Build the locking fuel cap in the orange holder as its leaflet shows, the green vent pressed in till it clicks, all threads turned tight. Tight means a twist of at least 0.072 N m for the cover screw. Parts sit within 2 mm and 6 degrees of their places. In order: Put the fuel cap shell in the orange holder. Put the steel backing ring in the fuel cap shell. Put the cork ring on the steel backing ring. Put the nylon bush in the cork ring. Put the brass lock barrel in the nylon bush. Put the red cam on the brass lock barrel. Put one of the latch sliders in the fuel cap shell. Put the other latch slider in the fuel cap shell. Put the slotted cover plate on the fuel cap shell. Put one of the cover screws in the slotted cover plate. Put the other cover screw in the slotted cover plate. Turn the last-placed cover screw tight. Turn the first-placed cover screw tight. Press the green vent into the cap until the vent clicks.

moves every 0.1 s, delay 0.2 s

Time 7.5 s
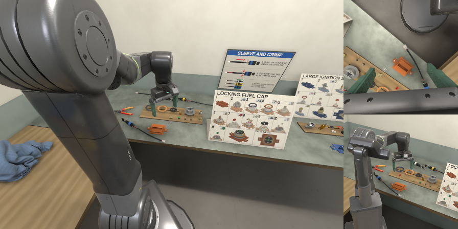C541 R489601372500600500418500442110e465508290

hold
R502500503500502500500
R507501510500506500500
R514507520500509500500
R519516529500511500460
R524524536500512500460
R527528540500514500460
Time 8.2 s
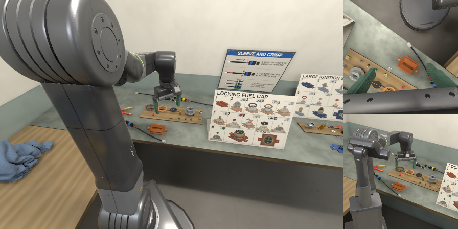C541 R494604380500600500412500453110e467509300

R529530542501515500500
R529530542501516499460
R529530542501516499481
R529530543501516499500
R529530542501516500500
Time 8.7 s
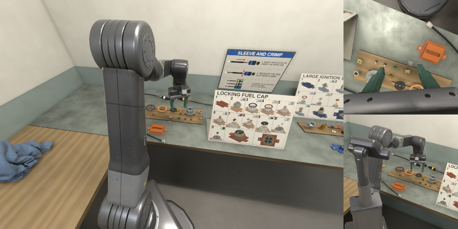C541 R510620403500600500402500479068e475520327

R528529541500515500500
R527527538500514499500
R523524534501513499500
R519520527501512500500
R515517521501510500500
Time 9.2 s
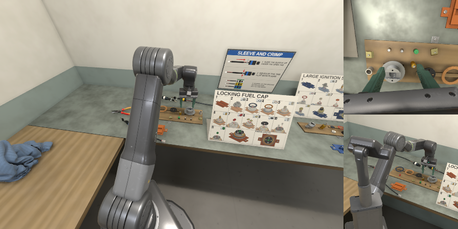C541 R524636424500600499400500506068e485539349

R510514514501506499500
R505511507
R502506503
R501501501501500500500
R500499499
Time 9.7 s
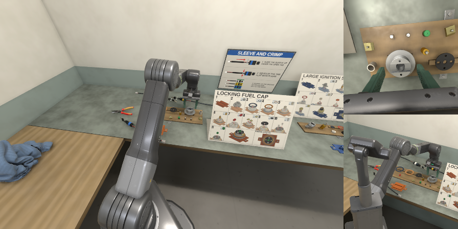C541 R529643431500600500401500516068e489548357

hold
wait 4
R499498498
hold
hold
hold
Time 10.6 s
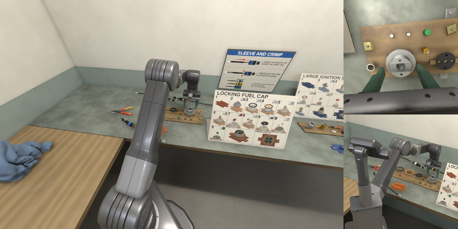C541 R529643431500600500401500516068e489547356

R500505501
R501512502
R501512501
R500509500
R500507499
R500507499
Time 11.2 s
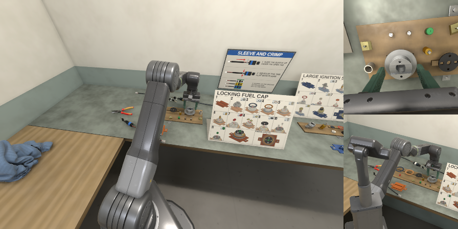C541 R530648432500600500401500516068e489550358

R500506499
R499505498
R499503498
R500500499
hold
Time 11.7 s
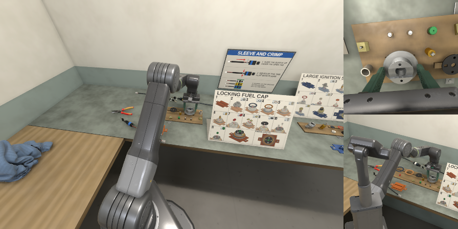C541 R530651432500600500401500516068e490551359

R500499499500500500460
R500499499500500500460
R500499499500500500460
hold
R499499499500500500460
R499499499500500500490
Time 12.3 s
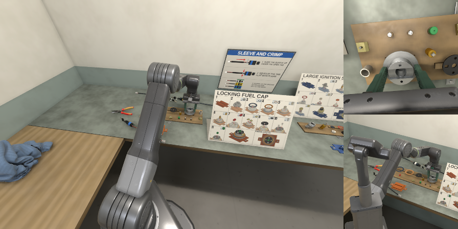C541 R530652432500600500401500516052e490551359

R499499499500500500490
R500499499500500500490
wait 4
R500492498
R498485497
R490477492
R479475485
R466481476
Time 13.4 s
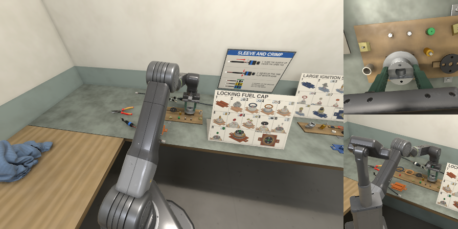C541 R528647431500600500401500516052e488548357

R457491469
R452496466
R451498466
R452498466
R452498466
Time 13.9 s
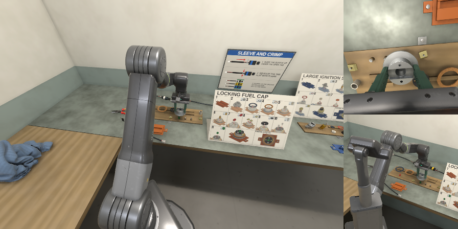C541 R503642414500600500401500516052e476532344

R453498466
R455499467
R460501471
R465504475
R474509482
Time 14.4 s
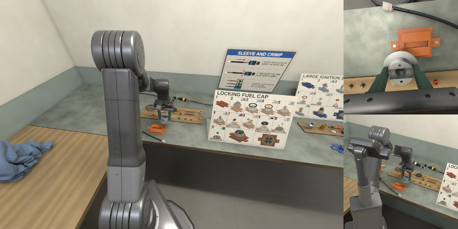C541 R480643398500600500401500516052e464522332

R483514488
R492514493
R497510497
R499504498
hold
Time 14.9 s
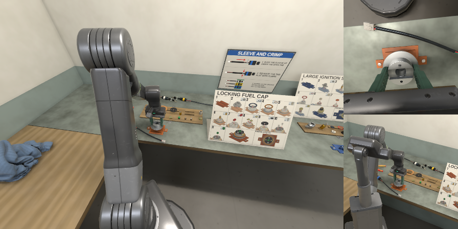C541 R473649393500600500401500516052e461522332

R500498499
hold
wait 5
R500500499
R499502499
R499502499
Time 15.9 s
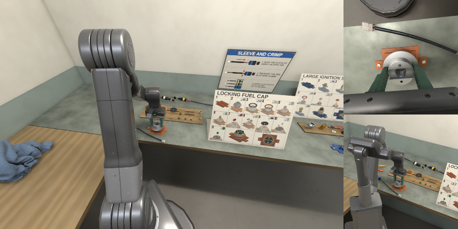C541 R473650393500600500401500516052e460523332

R499502499501499500500
R500502499
R500502499500500500500
R500502499
R500502499
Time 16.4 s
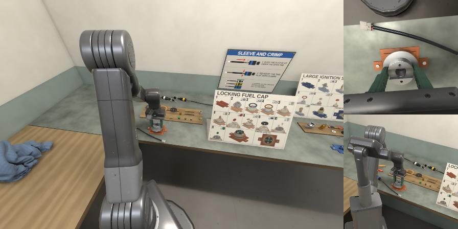C541 R473651393500600500401500515052e460523333

R500501499
R500501499
hold
hold
hold
R499499499500500500510
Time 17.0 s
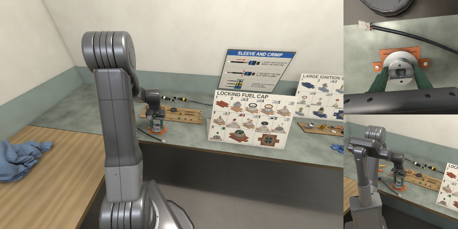C541 R473653393500600500401500516052e460524334

R499499499500500500507
hold
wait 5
R500491499
R500483501
R496480512500503500500
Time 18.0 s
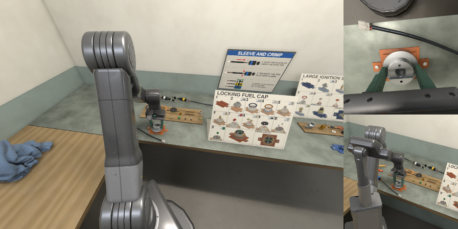C541 R473651393500600500401500515059e460523333

R491484525500507500500
R485491540500510500500
R482497549500512500527
R481500552500513500500
R482500552501514500500
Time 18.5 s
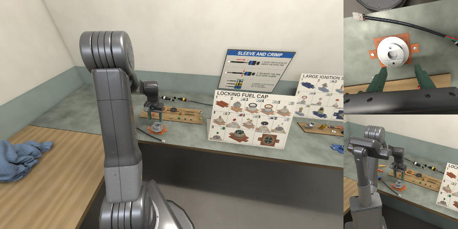C541 R469645407500600500404500527059e458527339

R483500551501514500500
R483500548501514500500
R485502542501514500500
R487505536501513500500
R491509526501510500500
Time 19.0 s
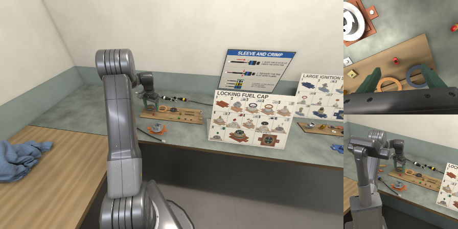C541 R459645434500600500414500551086e453542355

R494513517501508500500
R497512509
R498509503
R499504499500500500500
R500501499
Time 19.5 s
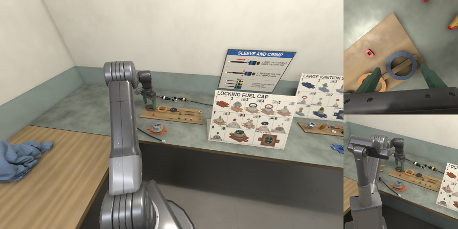C541 R456651446500600500422500563086e451552362

hold
R500499499
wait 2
R500502499
R501505499
R501505499
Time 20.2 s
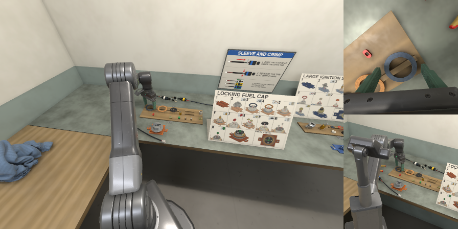C541 R455652446500600500422500563086e451552363

R500503499
hold
R500501499
R500500499500500500460
R500500499500500500460
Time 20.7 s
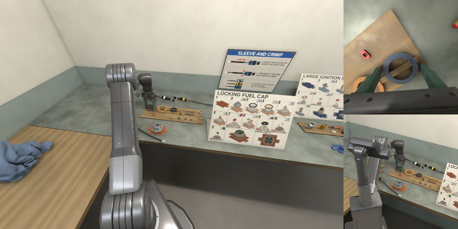C541 R456655446500600500422500563086e451553364

R500499498500500500460
hold
R500499499501500500490
R500499499501500500490
R500499499500500500490
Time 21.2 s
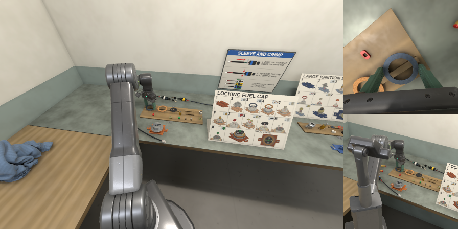C541 R456655446500600500422500563074e451553364

hold
hold
hold
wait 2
R500489497
R501480493
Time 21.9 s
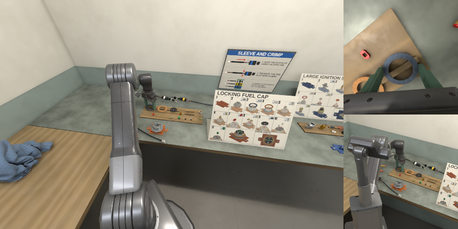C541 R456655446500600500422500563074e451553364

R506475479499500499500
R511478464
R515484451499500499500
R518492443498500498500
R519496440498500498500
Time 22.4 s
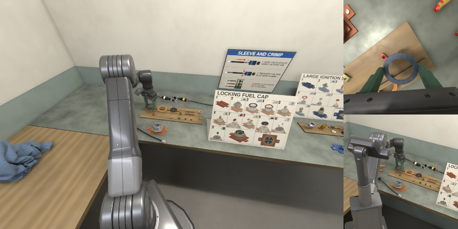C541 R460645432501600499422502563074e454539353

R519497441498500498500
R517497446
R514498453499500498500
R511500462
R509502470499500499500
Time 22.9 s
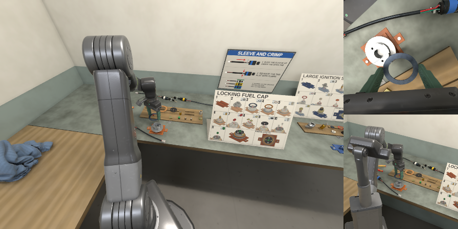C541 R470644403505600497422506563074e458525335

R506505480
R503506489
R501504496
hold
hold
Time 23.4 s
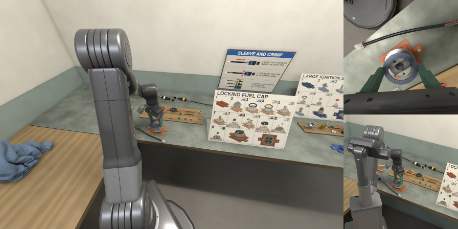C541 R472647394505600496422507563074e459522332

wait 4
R500502498
R500504498
R501503498
R502501498
hold
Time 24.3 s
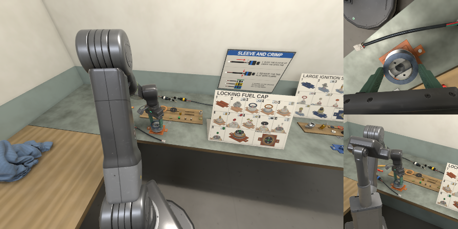C541 R473648394505600496422507563074e459523333

R501500498
R500500498501500501500
R500501499502500503500
R499502499503500504500
R499503499503500503500
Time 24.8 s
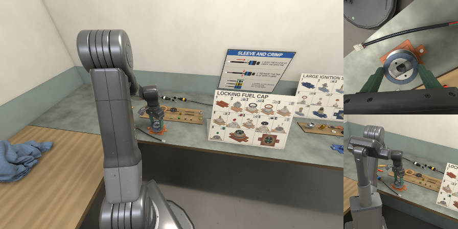C541 R473648393504600497422505563074e460523332

R499503499502500502500
R500504499
R500506499
R500507499
R500506499
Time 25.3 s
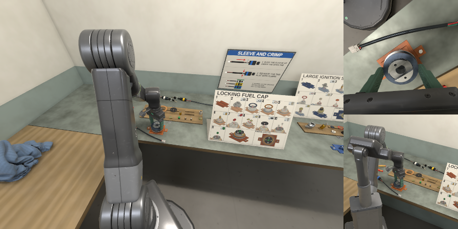C541 R473651393500600500422500563074e460523333

R500504499
R500502498
hold
hold
hold
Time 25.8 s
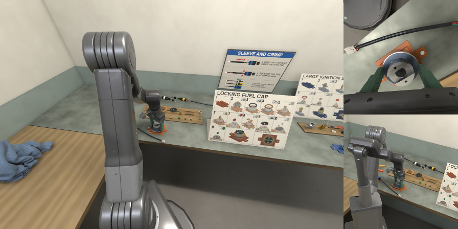C541 R473653393500600500422500563074e460524335

R499500499500500500510
R499500499500500500509
hold
hold
hold
hold
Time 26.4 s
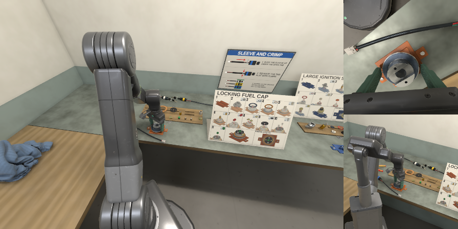C541 R473654393500600500422500563083e460524335

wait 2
R500489499
R500480502
R502478515
R504482531
R505490546
R506497556
R506500559
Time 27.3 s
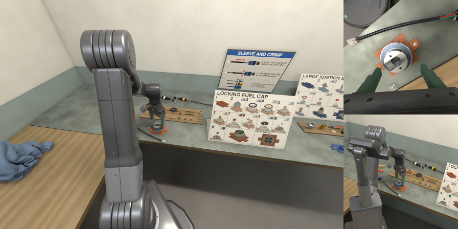C541 R474645403500600500422500563083e461526337

R507501557
R506502551
R505503544
R503507533
R503512523
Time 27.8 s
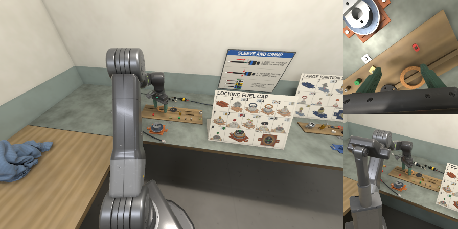C541 R478646433500600499422500563083e463542356

R502513513
R500511505
hold
hold
R500499499
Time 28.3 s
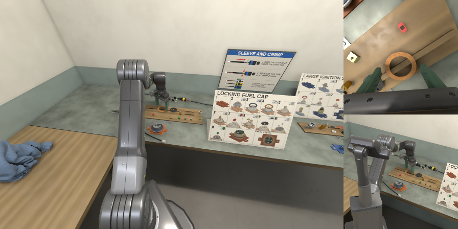C541 R479652442500600500422500563083e463549362

hold
R500499499
hold
R500499498
R500503499
R501506499
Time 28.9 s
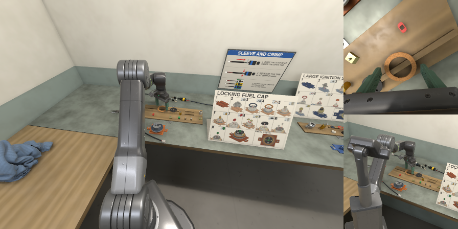C541 R479652442500600500422500563083e463549362

R501505499
R500502499
R500501499
R500501499500500500460
R500501499500500500460
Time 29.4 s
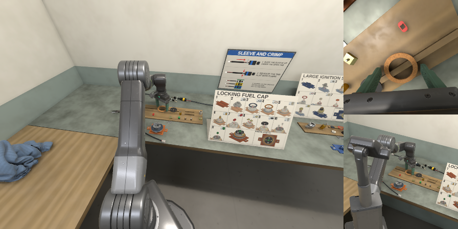C541 R479654442500600500422500563083e463550363

R499500498500500500460
R499499498500500500460
R500499499500500500490
R500499499500500500490
R500499499501500500490
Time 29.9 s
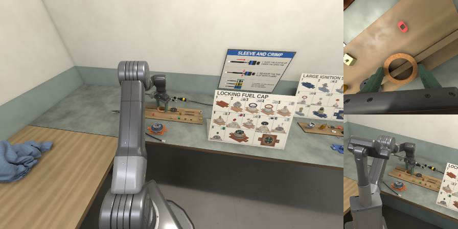C541 R479655442500600500422500563072e463551363

hold
hold
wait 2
R500490497499500499500
R499481494
R497476482
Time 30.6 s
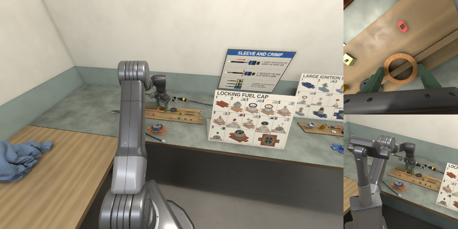C541 R479655442500600500422500563072e463550362

R496477468499500499500
R494484454499500498500
R493492446498500498500
R493496443
R493497444498500499500
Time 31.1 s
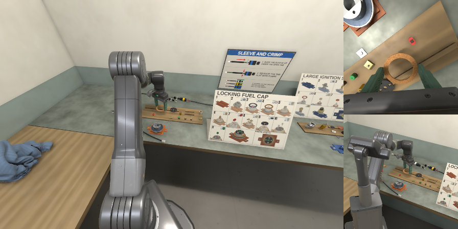C541 R477645426502600499422503563072e461535348

R493497449
R494498456498500498500
R495500465
R496503473
R498505482
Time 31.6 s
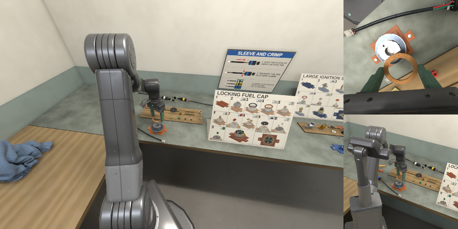C541 R473644399505600496422507563072e459523334

R499506490
hold
hold
hold
R500502499
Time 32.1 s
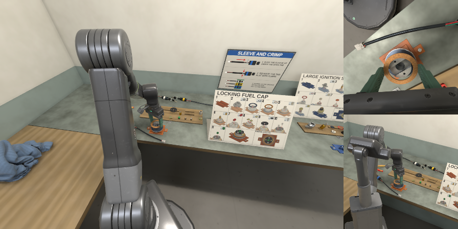C541 R473646394505600496422507563072e459522332

R500504499
R501504498
hold
R501500497
R501500498
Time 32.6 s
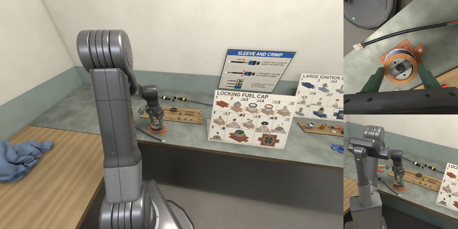C541 R473648394505600496422507563072e459523333

R501501499501500501500
R500501499503500502500
R499502499503500503500
R499502499503500503500
R500504499502500503500
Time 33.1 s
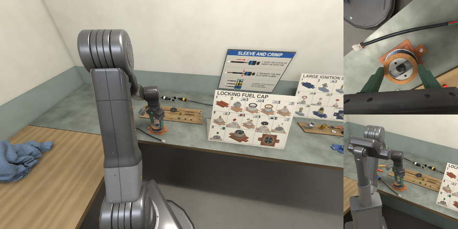C541 R473649394502600498422503563072e460523332

R500504499
R500506499
R499506499
R499505498
R500504499
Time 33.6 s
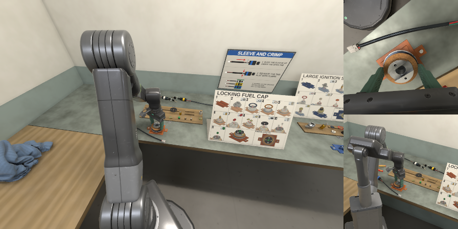C541 R473652393500600500422500563072e460524334

R500502499
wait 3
R500499499500500500510
R500499499500500500509
hold
hold
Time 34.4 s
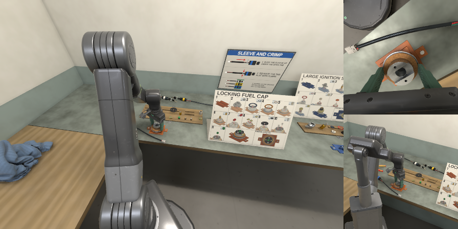C541 R473653393500600500422500563074e460524334

hold
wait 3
R499490499
R502482500
R513480505500499500500
R527483511500497500500
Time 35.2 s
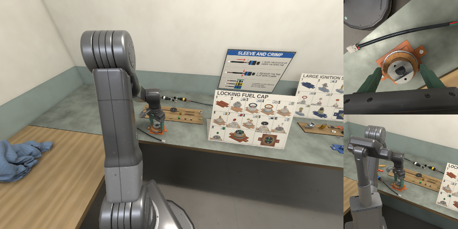C541 R474648394500600500422500563081e461523332

R539490518500495500500
R548497522500494500460
R552500524500493500460
R552500523500493499460
R552499523501492499462
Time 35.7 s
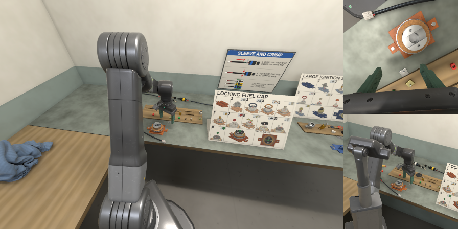C541 R495645404499600500417500555071e471526337

R552499523501492499500
R552500523500492500500
R551500524500492500500
R551500523501492499500
R549500522501493499500
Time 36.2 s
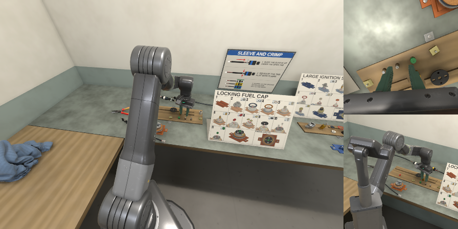C541 R523645417499600500409500542033e485537348

R543500519500493500500
R537501517500494500500
R530503513501495499500
R523505509501496499500
R513506506
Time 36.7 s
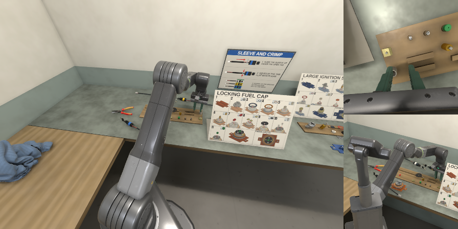C541 R545646427500600500405500531033e497551356

R507507503500499500500
hold
hold
R499499499
hold
